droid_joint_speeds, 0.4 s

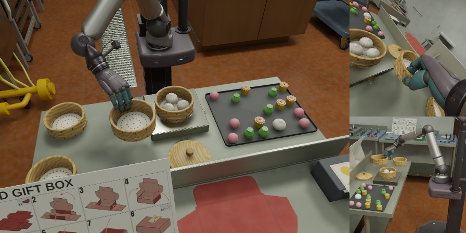R joints 37 30 -2 83 57 63 -100, 575 -199 141, 20 13 -97, 79 57 24, 3, tips 16 36 124, 20 56 126, 4 52 124, -13 50 122, -27 57 109. Torso joints 535. Base. Camera 1258 -171 775, -68 14 -72, 21 98 0

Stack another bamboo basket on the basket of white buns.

[-0.03, -0.30, 0.13, 0.37, -0.11, 0.26, -0.27, 1.00, 0.000, 0.000, 0.000, 0.000, 0.000, 0.000, 0.000, 0.000, 0.000, 0.000, 0.000, 0.000, 0.000, 0.000, 0.000, 0.000, 0.000, 0.000, 0.000]
